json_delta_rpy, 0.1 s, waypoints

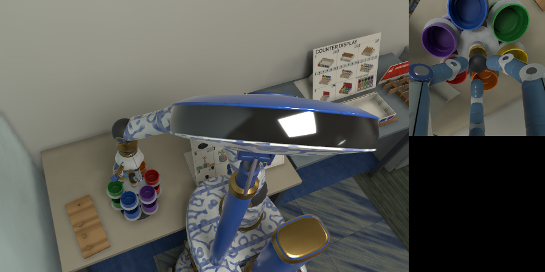R 299 323 247, 0 2 -100, 96 27 0, 28, tips 0 -21 146, 20 11 146, -19 11 146. Base. Camera -292 381 1298, 51 -28 -82, -39 -92 7

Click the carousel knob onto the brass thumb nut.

{"arm": {"position": {"x": -1.3, "y": 0.8, "z": 39.0}, "rotation": {"roll": -0.7, "pitch": -0.2, "yaw": 0.2}, "grip": 0.39, "thumb": {"thumb_x": 0.0, "thumb_y": -16.0, "thumb_z": 0.0}, "index": {"index_x": 12.8, "index_y": 8.2, "index_z": 0.0}, "middle": {"middle_x": -13.8, "middle_y": 8.2, "middle_z": 0.0}}, "base": {"forward": 0.2, "left": -0.7, "turn_left": 0.0}}
